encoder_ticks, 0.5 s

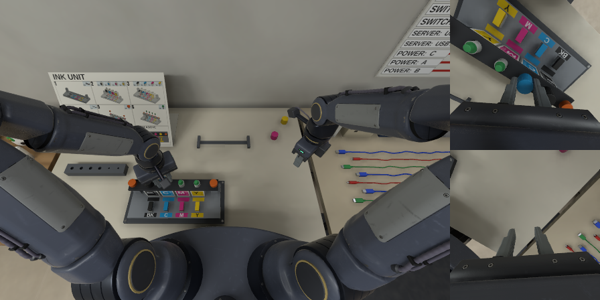R joints -18 17 -22 119 -20 47 -33, 375 -246 972, 0 0 -100, 68 -73 0, 35. L joints 0 22 2 131 -40 34 -113, 328 203 908, 0 0 -100, -50 86 0, 28. Torso joints 543. Base. Head 0 57. Camera 42 0 1546, 54 0 -84, 0 -100 0
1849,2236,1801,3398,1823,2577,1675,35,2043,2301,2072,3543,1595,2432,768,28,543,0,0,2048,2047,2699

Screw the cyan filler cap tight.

1848,2236,1801,3398,1823,2577,1675,35,2069,2302,2101,3542,1580,2439,643,38,543,0,0,2048,2047,2699
